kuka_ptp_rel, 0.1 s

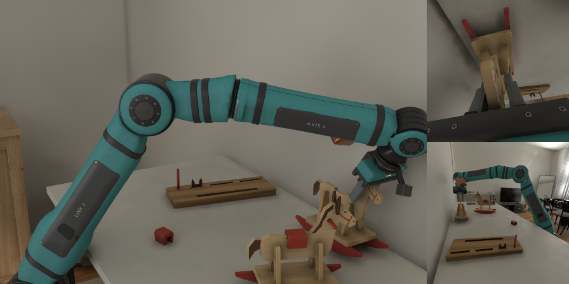R joints 56 28 72 27 100 -126, 590 -605 915, 19 50 -84, -94 34 -1, 28. Camera -505 -1079 1410, 72 62 -30, 65 -76 0

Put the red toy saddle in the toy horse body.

PTP_REL {A1 0.05, A2 0.01, A3 -0.33, A4 0.01, A5 0.31, A6 0.10}
